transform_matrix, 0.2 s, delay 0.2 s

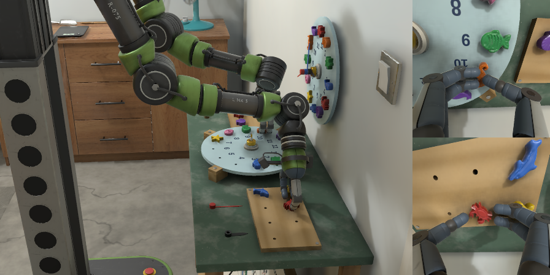R 555 -285 21, 0 -7 -100, 4 100 -7, 40, tips 0 -29 130, 12 28 131, -12 28 131. L 552 96 46, 0 7 -100, 6 100 7, 3, tips 0 11 128, 12 -10 131, -12 -10 131. Base. Camera 277 -1315 728, 6 89 -44, 100 -7 -1
right matrix: -0.999 0.044 -0.001 0.555 0.044 0.997 -0.066 -0.285 -0.002 -0.066 -0.998 0.021; gripper: 0.040; thumb: 0.000 -0.029 0.130; index: 0.012 0.028 0.131; middle: -0.012 0.028 0.131
left matrix: -0.998 0.057 0.002 0.552 0.057 0.996 0.071 0.096 0.002 0.071 -0.997 0.046; gripper: 0.003; thumb: 0.000 0.011 0.128; index: 0.012 -0.010 0.131; middle: -0.012 -0.010 0.131
base: 0.000 0.000 0.000

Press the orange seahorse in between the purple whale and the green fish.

right matrix: -0.999 0.044 0.000 0.554 0.044 0.997 -0.066 -0.285 -0.003 -0.066 -0.998 0.022; gripper: 0.034; thumb: 0.000 -0.025 0.130; index: 0.012 0.024 0.131; middle: -0.012 0.024 0.131
left matrix: -0.998 0.057 0.003 0.551 0.057 0.996 0.069 0.096 0.001 0.069 -0.998 0.048; gripper: 0.000; thumb: 0.000 0.004 0.125; index: 0.012 -0.004 0.127; middle: -0.012 -0.004 0.128
